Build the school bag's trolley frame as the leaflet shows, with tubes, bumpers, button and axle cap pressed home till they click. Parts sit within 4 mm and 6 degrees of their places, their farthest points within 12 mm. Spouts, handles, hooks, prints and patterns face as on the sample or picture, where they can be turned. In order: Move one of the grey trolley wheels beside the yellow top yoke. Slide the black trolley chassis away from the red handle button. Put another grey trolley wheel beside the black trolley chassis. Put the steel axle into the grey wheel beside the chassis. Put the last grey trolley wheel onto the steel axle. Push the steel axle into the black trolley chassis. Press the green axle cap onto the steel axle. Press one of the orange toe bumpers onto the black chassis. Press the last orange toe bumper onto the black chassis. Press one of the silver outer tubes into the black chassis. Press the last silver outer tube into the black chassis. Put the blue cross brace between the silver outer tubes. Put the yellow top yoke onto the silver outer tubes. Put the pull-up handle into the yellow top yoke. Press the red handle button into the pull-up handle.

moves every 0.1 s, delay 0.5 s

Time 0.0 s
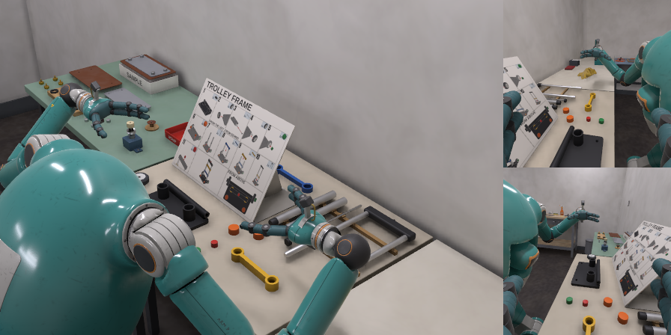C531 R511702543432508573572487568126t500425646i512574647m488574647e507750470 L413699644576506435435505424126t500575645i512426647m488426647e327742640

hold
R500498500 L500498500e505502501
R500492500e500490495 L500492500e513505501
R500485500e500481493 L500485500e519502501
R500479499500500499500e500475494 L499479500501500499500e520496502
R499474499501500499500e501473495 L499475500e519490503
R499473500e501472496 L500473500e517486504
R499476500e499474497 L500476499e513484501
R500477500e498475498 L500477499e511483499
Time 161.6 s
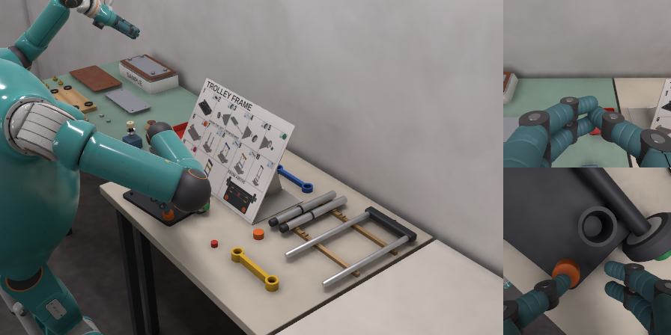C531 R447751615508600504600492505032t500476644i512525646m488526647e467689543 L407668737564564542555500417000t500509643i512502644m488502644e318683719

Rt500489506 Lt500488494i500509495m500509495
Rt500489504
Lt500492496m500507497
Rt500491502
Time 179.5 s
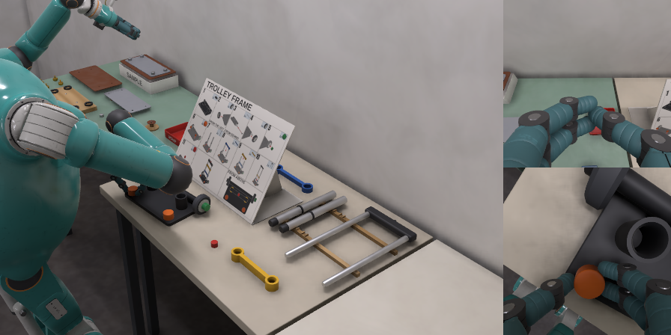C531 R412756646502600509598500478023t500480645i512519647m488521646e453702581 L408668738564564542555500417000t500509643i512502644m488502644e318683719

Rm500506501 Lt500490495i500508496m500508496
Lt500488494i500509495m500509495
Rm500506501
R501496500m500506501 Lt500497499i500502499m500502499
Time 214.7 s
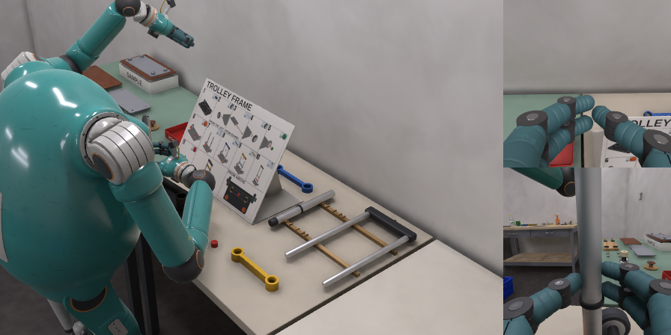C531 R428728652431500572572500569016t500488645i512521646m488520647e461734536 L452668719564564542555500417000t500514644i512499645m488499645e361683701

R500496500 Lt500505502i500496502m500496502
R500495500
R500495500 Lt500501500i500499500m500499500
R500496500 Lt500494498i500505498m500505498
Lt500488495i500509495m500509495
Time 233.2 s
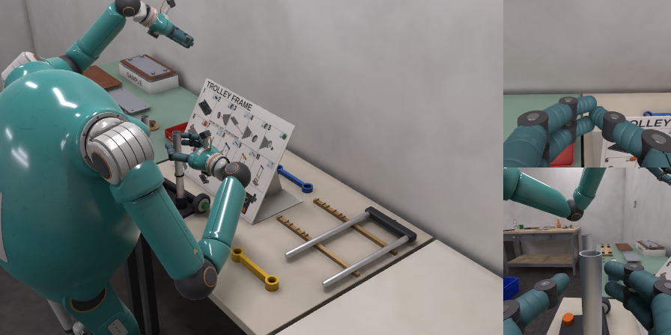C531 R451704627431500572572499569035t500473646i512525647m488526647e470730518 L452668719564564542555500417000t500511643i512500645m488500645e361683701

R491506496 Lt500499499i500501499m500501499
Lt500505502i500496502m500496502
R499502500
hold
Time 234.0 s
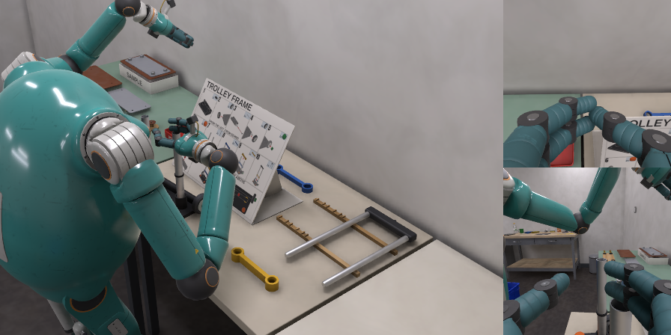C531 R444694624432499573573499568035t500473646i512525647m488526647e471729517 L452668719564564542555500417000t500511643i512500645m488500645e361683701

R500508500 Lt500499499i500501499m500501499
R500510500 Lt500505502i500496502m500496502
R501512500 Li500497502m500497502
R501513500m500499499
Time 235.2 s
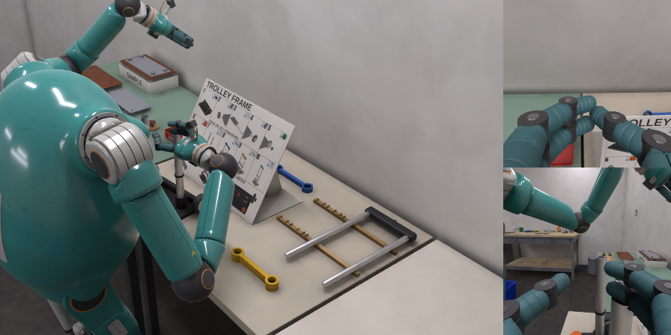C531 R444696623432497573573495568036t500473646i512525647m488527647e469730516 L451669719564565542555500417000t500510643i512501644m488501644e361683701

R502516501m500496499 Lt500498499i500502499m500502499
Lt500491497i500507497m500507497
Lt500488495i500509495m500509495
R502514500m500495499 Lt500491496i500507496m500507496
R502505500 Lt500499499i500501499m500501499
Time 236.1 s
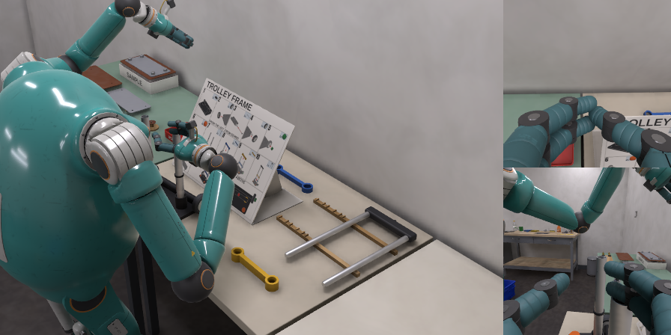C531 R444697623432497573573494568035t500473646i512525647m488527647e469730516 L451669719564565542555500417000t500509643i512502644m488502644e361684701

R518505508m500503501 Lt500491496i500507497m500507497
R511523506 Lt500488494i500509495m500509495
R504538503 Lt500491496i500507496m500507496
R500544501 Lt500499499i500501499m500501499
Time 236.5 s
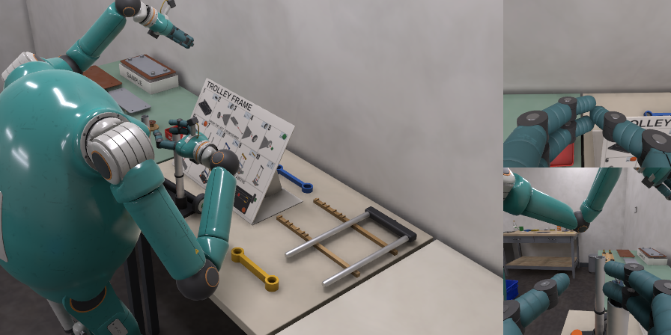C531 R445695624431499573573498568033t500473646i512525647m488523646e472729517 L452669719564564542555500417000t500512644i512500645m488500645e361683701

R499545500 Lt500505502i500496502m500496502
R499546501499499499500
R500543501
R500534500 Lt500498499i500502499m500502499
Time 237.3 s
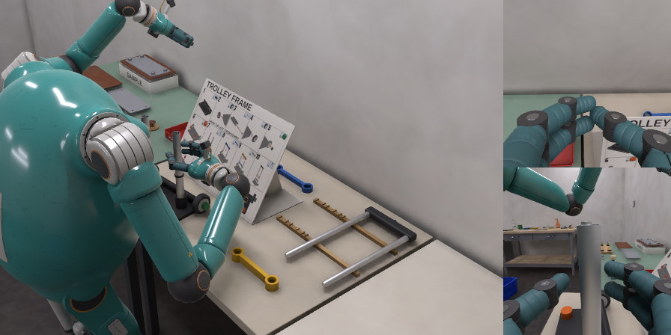C531 R451716627431499573573499569035t500473646i512525647m488525647e466732517 L452668719564564542555500417000t500512644i512500645m488500645e361683701

Lt500505502i500496502m500496502
Rt500506500i500494500m500495500 Li500497502m500497502
hold
Rt500506500m500495500 Lt500498499i500502499m500502499
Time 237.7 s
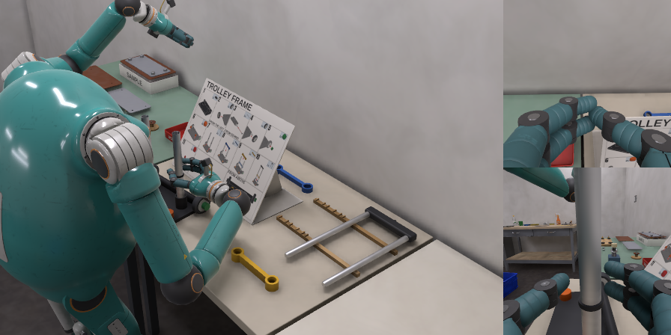C531 R451727627431499573573499569035t500473646i512525647m488525647e462733517 L452668719564564542555500417000t500509643i512502644m488502644e361683701

Rt500506500i500494500m500495500 Lt500491496i500507496m500507496
Rt500506500i500499500m500495500 Lt500488494i500509495m500509495
Rt500506500m500499500 Lt500491496
Rt500506499 Lt500499500i500501500m500501500
Rt500505498i500493498m500495498 Lt500505502i500496502m500496502
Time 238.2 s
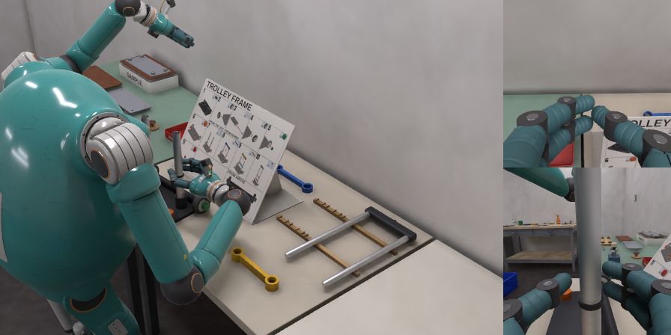C531 R451727627431500573573499569028t500477646i512522647m488522647e462733517 L452668719564564542555500417000t500513644i512499646m488499646e361683701

Rt500510495i500488496m500488496
Rt500515493i500483494m500483494
Rt500516492 Lt500498499i500501499m500501499
Lt500491497i500507497m500507497
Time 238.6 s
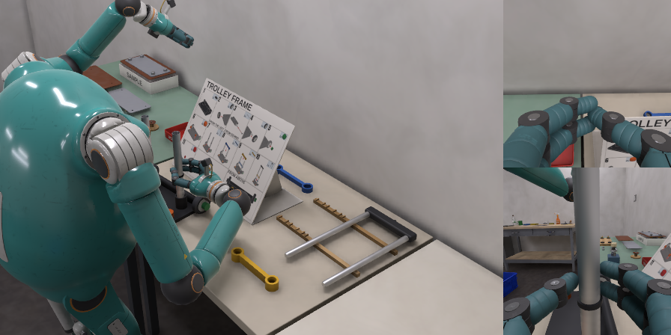C531 R451727627431500573573499569020t500484646i512521647m488520647e462733517 L452668719564564542555500417000t500509642i512502644m488502644e361683701

Lt500488494i500509495m500509495
Rt500515493 Lt500490496i500508496m500508496
Lt500496498i500504498m500504498
Lt500503501i500498501m500498501
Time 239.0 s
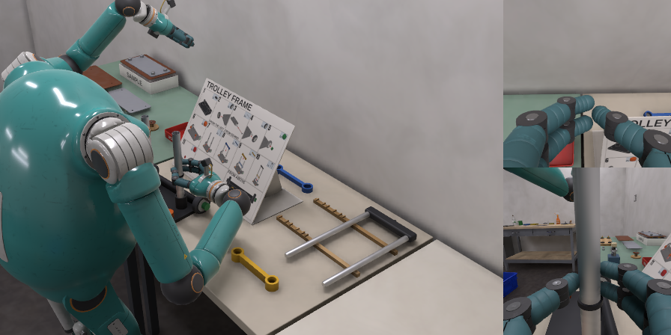C531 R451727627431500573573499569017t500485645i512519647m488519647e462733517 L452668719564564542555500417000t500514644i512499645m488499645e361683701

R500498500 Lt500505502i500497502m500497502
R500496500
R500495499 Lt500502501
R500494500 Lt500495498i500504498m500504498
Lt500489495i500508495m500508495
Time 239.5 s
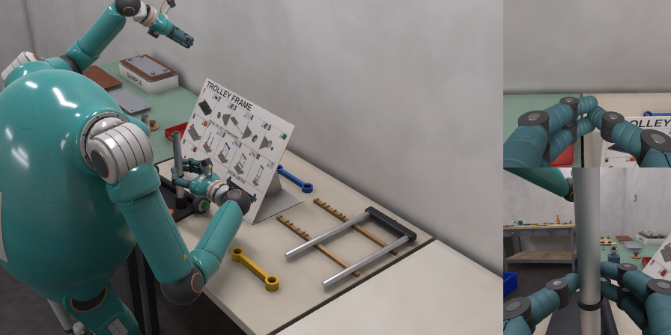C531 R451727627431500573573499569016t500485645i512519647m488519647e462733517 L452668719564564542555500417000t500509643i512502644m488502644e361683701

Lt500489495i500509495m500509495
Lt500495498i500504498m500504498
Lt500502501i500498501m500498501
R500500499 Lt500505502i500496502m500496502
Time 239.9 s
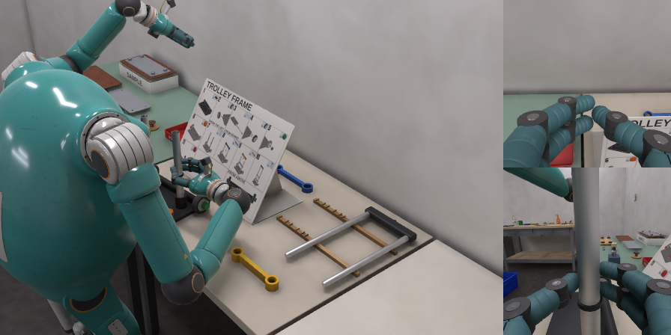C531 R451726627431500573573499569016t500485645i512519647m488518647e463733517 L452668719564564542555500417000t500513644i512499646m488499646e361683701

R500503499
R500505499 Lt500502501i500498501m500498501
R500504500 Lt500495498i500504498m500504498
Lt500488495i500509496m500509496
Li500509495m500509495
Lt500492496i500507497m500507497
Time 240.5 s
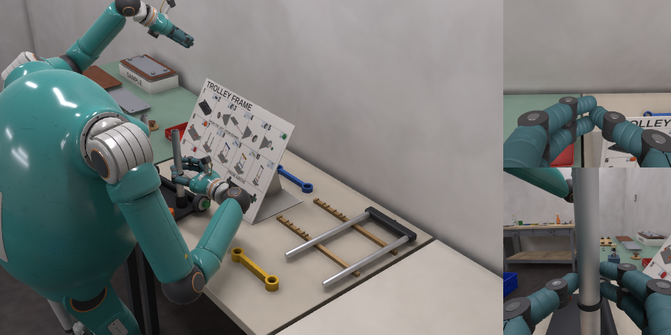C531 R451726627431500573573499569016t500485645i512519647m488518647e463733517 L452668719564564542555500417000t500511643i512500645m488500645e361683701

Rt500511496i500491497m500491497 Lt500499499i500501499m500501499
Rt500503499i500498499m500498499 Lt500505502i500496502m500496502
Rt500499500i500501500m500501500
Rt500498500i500502500m500502500
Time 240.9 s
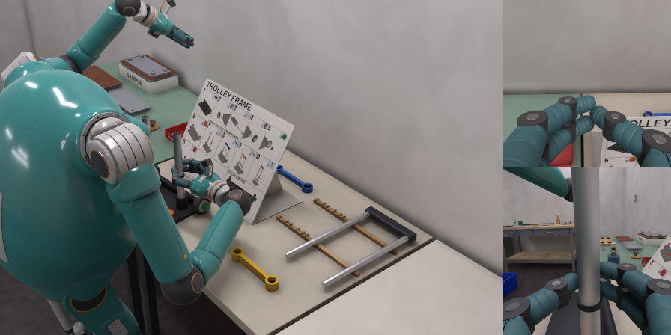C531 R452727627431499573573499569016t500485645i512518646m488518646e462733517 L452668719564564542555500417000t500510643i512501644m488501644e361683701

Rt500497500i500503500m500503500 Lt500498499i500502499m500502499
Rt500493500i500505500m500505500 Lt500491496i500507496m500507496
Rt500489500i500509500m500509500 Lt500488494i500509495m500509495
Rt500490500i500506500m500507500 Lt500491496
Ri500504500 Lt500499500i500501500m500501500
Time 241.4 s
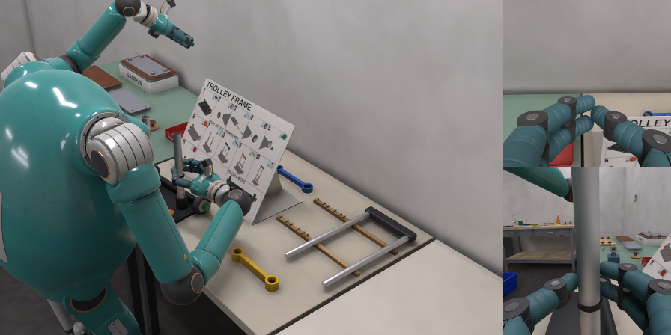C531 R452727627431499573573499569019t500483645i512520647m488519646e462733517 L452668719564564542555500417000t500513644i512499645m488499645e361683701

Lt500505502i500496502m500496502
hold
hold
R501500498 Lt500498499i500502499m500502499
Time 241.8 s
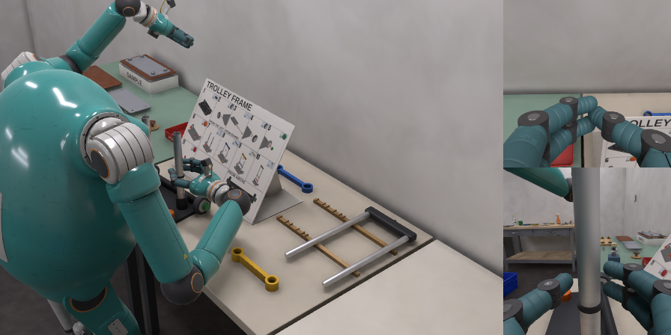C531 R451727627431499573573499569034t500475645i512526647m488525647e462733517 L452669719564564542555500417000t500509642i512502644m488502644e361683701

R506499493 Lt500491497i500507497m500507497
R510498489 Lt500488494i500509495m500509495
R512498487 Lt500491496i500507496m500507496
R512498487 Lt500499499i500501499m500501499
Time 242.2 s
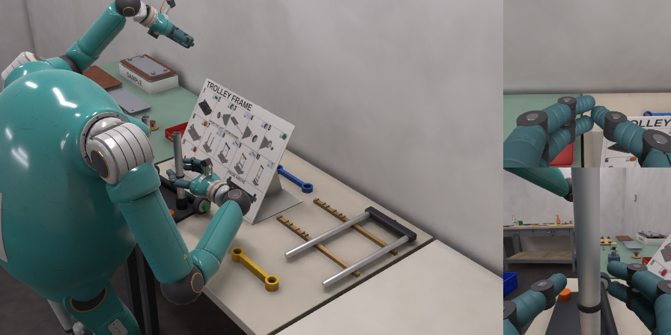C531 R451727627431500573573499569040t500471645i512528647m488528647e462733517 L452669719564564542555500417000t500513644i512499645m488499645e361683701

R512498488 Lt500505502i500496502m500496502
R510499490
R505500495
Lt500498499i500502499m500502499
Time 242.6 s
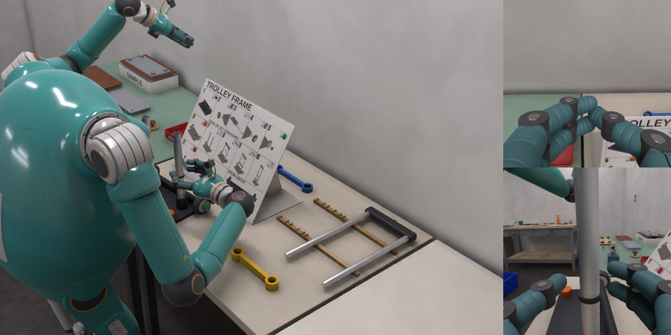C531 R454727624431500573573499569040t500471645i512528647m488528647e463732515 L452668719564564542555500417000t500509642i512502644m488502644e361683701

R500499500 Lt500492497i500507497m500507497
Lt500488494i500509495m500509495
R504500498499501500500t500505500i500495500m500495500 Lt500491496i500507496m500507496
R516498494495502499500t500505499i500496499m500496499 Lt500499500i500501500m500501500
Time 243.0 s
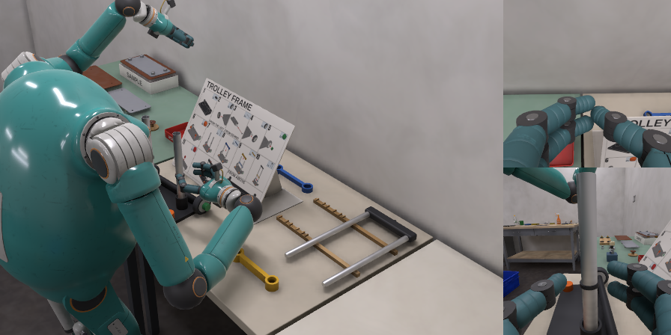C531 R459726619431500573573499569040t500471645i512528647m488528647e465731512 L452668719564564542555500417000t500513644i512499645m488499645e361683701

R529496489492504497500t500501500i500499500m500499500 Lt500505502i500496502m500496502
R538494484489506495500t500503499i500497499m500497499
R544493481486507495500t500512497i500490498m500491498
R546493481485507495500t500500501i500500501m500500501 Lt500498499i500501499m500501499
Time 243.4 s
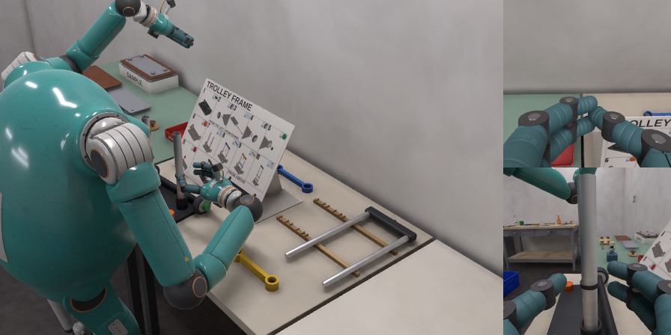C531 R459726619431500573573499569040t500471645i512528647m488528647e465731512 L452669719564564542555500417000t500509642i512502644m488502644e361683701

R547493482486506494500t500508498i500494499m500494499 Lt500491497i500507497m500507497
R546493482486506494500t500495502i500504501m500503501 Lt500488495i500509496m500509496
R546493481486507495500 Li500508496m500508496
R546494481486507495500m500503501 Lt500496498i500504498m500504498
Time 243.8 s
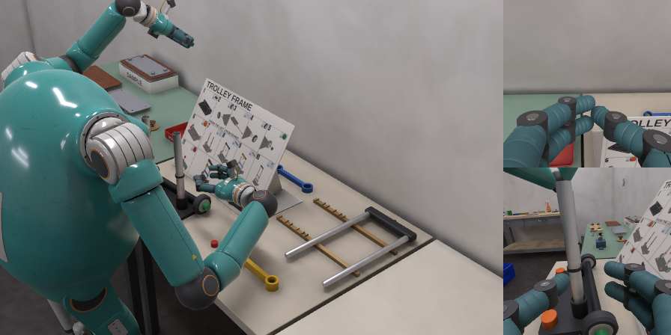C531 R473724614437514576577504563032t500475645i512524646m488525646e472726506 L452668719564564542555500417000t500513644i512499645m488499645e361683701

R547493482486507494500 Lt500502501i500498501m500498501
R546493482485507494500 Lt500505502i500496502m500496502
R546493482485507494500t500499500
R546494482486507494500 Lt500502501i500499501m500499501
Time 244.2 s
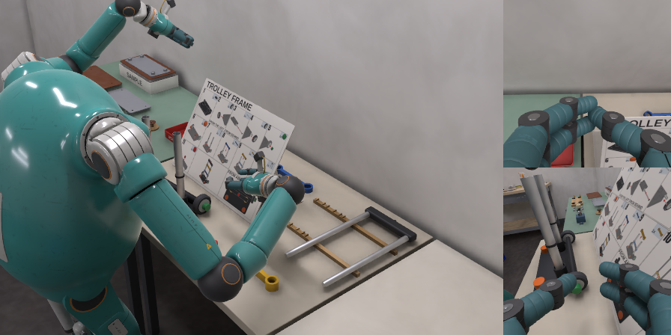C531 R494722606447536576584510554024t500480644i512521646m488521646e485715500 L452669719564564542555500417000t500509643i512502644m488502644e361683701

R546494482486507495500 Lt500495498i500504498m500504498
R545494482485506495500 Lt500488495i500509495m500509495
R545493483485506494500 Lt500489494i500509495m500509495
R546493483485507494500 Lt500492496i500506497m500506497
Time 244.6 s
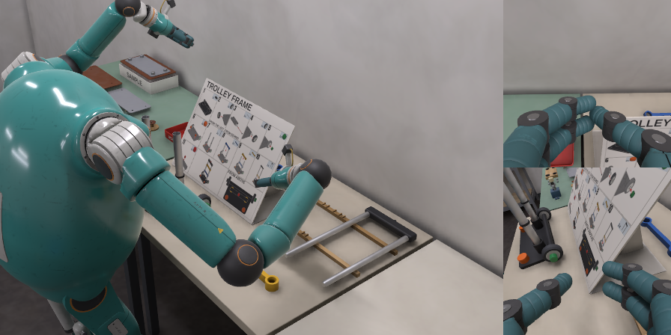C531 R514719597458556571590513542030t500476646i512523646m488523646e495702497 L452669719564564542555500417000t500512644i512500645m488500645e361683701

R546493483486507494500 Lt500499500i500501500m500501500
R545494483486506494500 Lt500505502i500497502m500497502
R542494484486506494500 Lt500505502
R535495487488505495500
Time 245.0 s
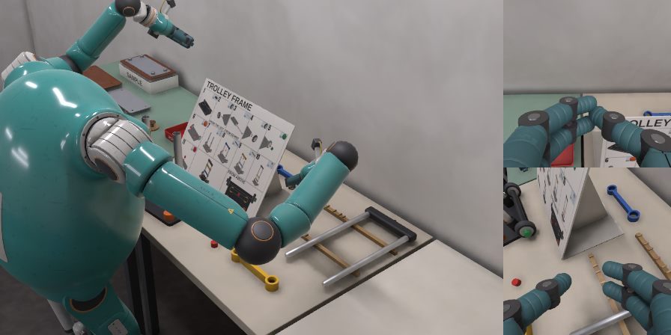C531 R535716589470574561594513530031t500475646i512523646m488523647e504690499 L452668719564564542555500417000t500509643i512502644m488502644e361683701

R525496491492504496500 Lt500498499i500501499m500501499
R512498495496502498500 Lt500491496i500506496m500506496
Lt500488494i500509495m500509495
R500501500 Lt500491495i500507496m500507496
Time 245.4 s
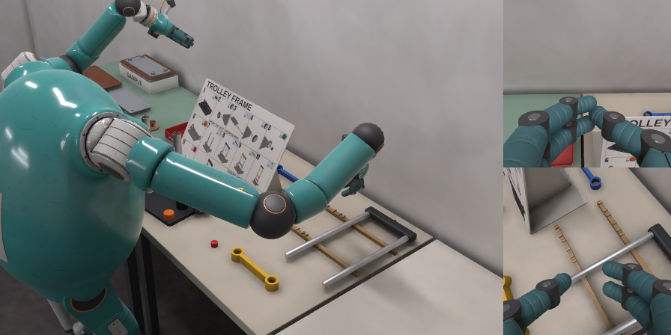C531 R556714581483587546598510518031t500475646i512523646m488523647e511679506 L452668719564564542555500417000t500511644i512501645m488501645e361683701

Lt500499500i500501500m500501500
Lt500505502i500496502m500496502 B500500501
B499498508
B498495519
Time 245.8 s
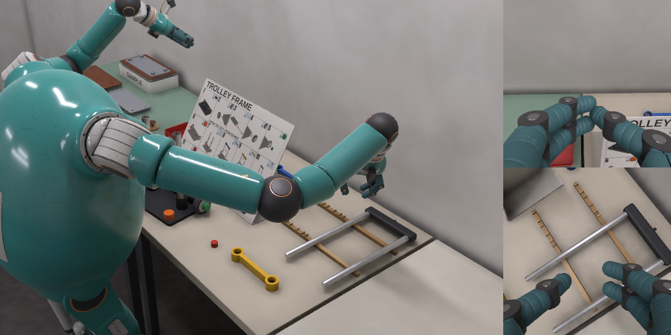C531 R565712578488592538599508512031t500475646i512523646m488523647e514674512 L452668719564564542555500417000t500510643i512501644m488501644e361683701

Lt500498499i500501499m500501499 B496493532
Lt500491497i500507497m500507497 B495490543
Lt500488495i500509495m500509495 B494488552
Li500508496 B493486560
Lt500496498i500504498m500504498 B493484567
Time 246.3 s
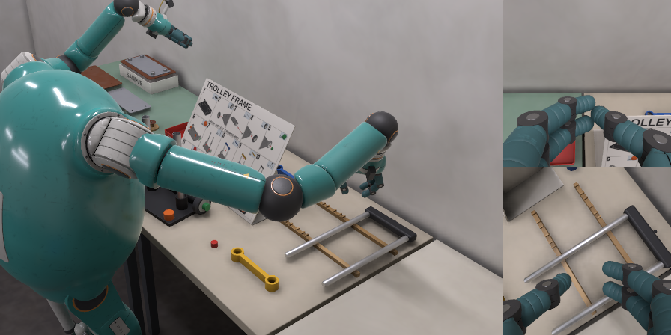C531 R565713580488592537599507514031t500475646i512523646m488523647e514674512 L449669720563564543557500418000t500513644i512499645m488499645e360683700

R500500500 Lt500503501i500499501m500498501 B492482573
Lt500505502i500497502m500496502 B492482576
B492482576
Lt500502501m500498501 B492482575
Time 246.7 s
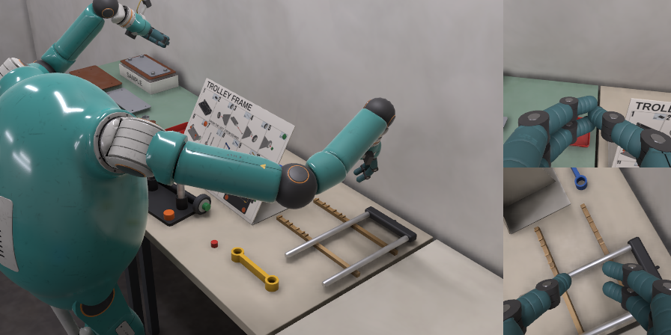C531 R564713599483592535596507528031t500475646i512523646m488523647e523674523 L430668721557564552568500426000t500509643i512502644m488502644e346683690

Lt500495498i500503498m500504498 B492483571
Lt500489495i500508496m500509496 B493484567
Lt500489494i500509495m500509495 B494486560
Lt500492496i500507496 B495488552
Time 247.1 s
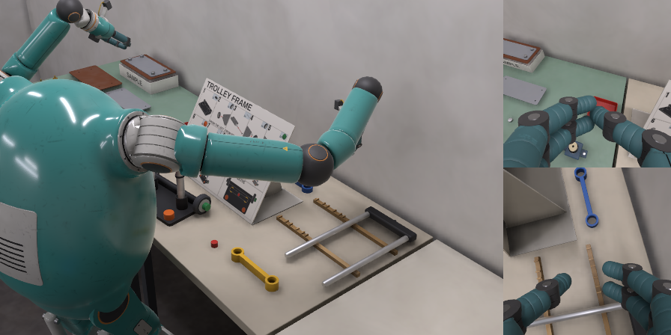C531 R557713628475592531587507548031t500475646i512523646m488523647e533674545 L399668717544564563582500443000t500512644i512500645m488500645e325683669

Lt500499500i500501500m500501500 B495490542
Lt500505502i500496502m500496502 B496493531
B498496519
B499498508
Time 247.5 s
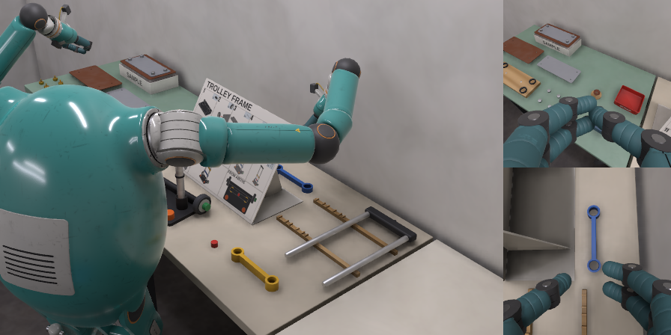C531 R544713653469592525575507566031t500475646i512523646m488523647e539674568 L371668706529564571593500462000t500510643i512502644m488502644e308683643

Lt500499500i500500499m500501500
Lt500493497i500506497m500506497
Lt500488495i500509495m500509495
hold
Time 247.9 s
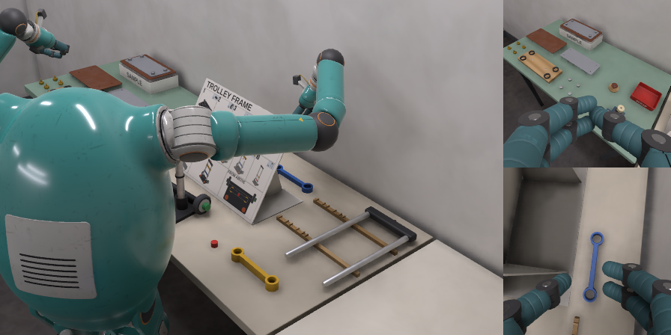C531 R535713666467592521567507574031t500475646i512523646m488523647e540674582 L357668698521564574596500473000t500511643i512501645m488501645e301683626

Lt500497499i500502499m500502499
Lt500504502i500497502m500497502
Lt500505502m500496502
Li500497501m500497501
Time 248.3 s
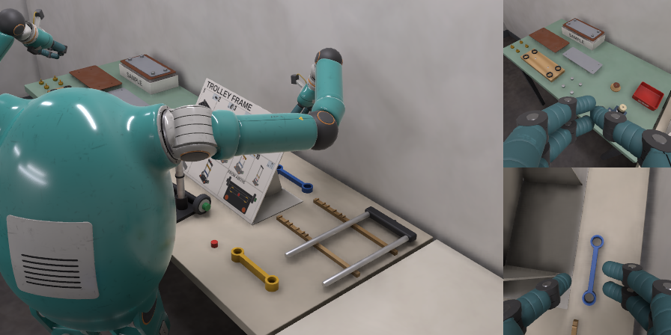C531 R534713667466592521566507575031t500475646i512523646m488523647e540674584 L356668698520564574597500474000t500511643i512501644m488501644e301683624

Lt500500499i500500499m500500499
R500502500 Lt500493497i500505497m500506497
R500509499498502497500 Lt500488494i500509495m500509495
R499519498496504494500 Li500508496m500508496
R498528497494506491500 Lt500494497i500505498m500505498
R498532496493507489500 Lt500501501i500499501m500499501
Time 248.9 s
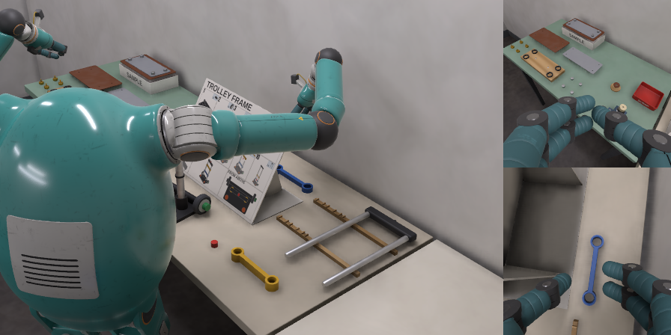C531 R534713667466592521566507575031t500475646i512523646m488523647e540674584 L356668698520564574597500474000t500513644i512499645m488499645e301683624

R498533496492507489500 Lt500505502i500496502m500496502
R498533496493507489500
R498528497494506490500
R499520498495505493500 Lt500496499i500503499m500503499
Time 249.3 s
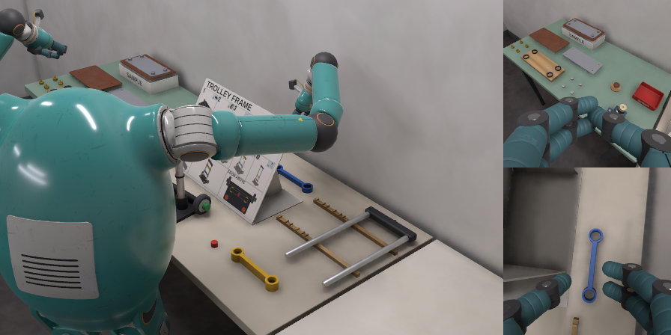C531 R534719666473595518570506572031t500475646i512523646m488523647e540675584 L356668698520564574597500474000t500509642i512502643m488502643e301683624

R499510499 Lt500489495i500508496m500508496
Lt500488495i500509496m500509496
R501500500500500499500 Lm500507496
Lt500498499i500502499m500502499
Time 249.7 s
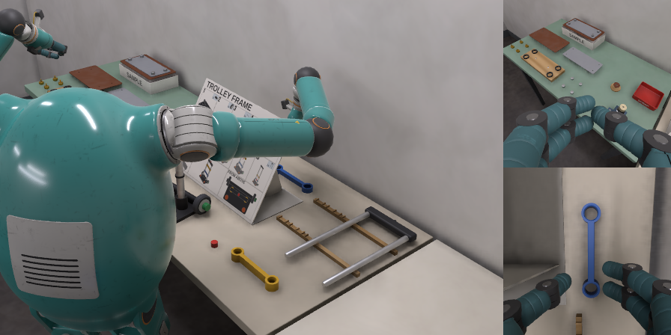C531 R534734664491599509577502563031t500475646i512523646m488523647e538679585 L356669698520564574597500474000t500513644i512499645m488499645e301683624

Lt500505502i500497502m500497502
hold
Re504489500 Li500497501m500497501
Re507479500 Lt500499500i500500499m500500499
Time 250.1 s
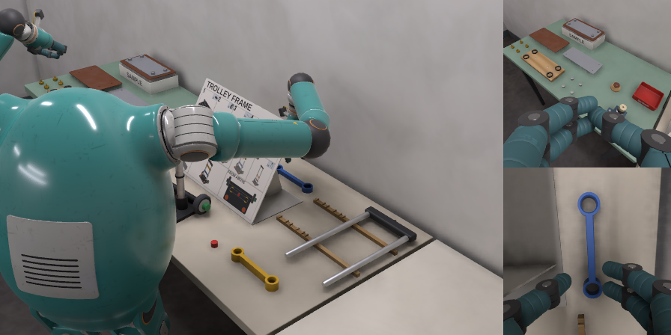C531 R534737664495600506580500561031t500475646i512523646m488523647e536681587 L356668698520564574597500474000t500509642i512502644m488502644e301683624

Re506477501 Lt500493497i500505497m500505497
Re505478502 Lt500488494i500509495m500509495
Re504478502 Lt500490495i500508496m500508496
Re503479503 Lt500497499i500502499m500502499
